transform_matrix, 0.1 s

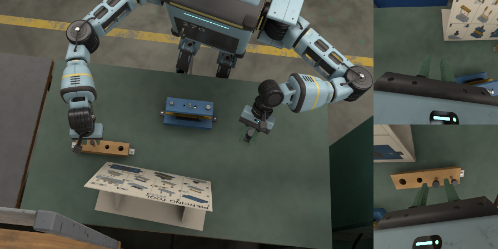R 636 -265 945, 7 2 -100, 37 -93 0, 40. L 460 281 1066, 57 -6 -82, -9 -100 0, 25. Base. Camera 946 157 2349, -34 -7 -94, -35 94 5
right matrix: 0.927 0.369 0.068 0.636 0.369 -0.929 0.025 -0.265 0.072 0.002 -0.997 0.945; gripper: 0.040
left matrix: 0.816 -0.092 0.570 0.460 -0.074 -0.996 -0.055 0.281 0.573 0.003 -0.820 1.066; gripper: 0.025
base: 0.000 0.000 0.000

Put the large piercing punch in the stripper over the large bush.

right matrix: 0.927 0.370 0.069 0.636 0.369 -0.929 0.025 -0.265 0.073 0.002 -0.997 0.941
left matrix: 0.816 -0.092 0.571 0.460 -0.074 -0.996 -0.055 0.281 0.573 0.003 -0.819 1.066
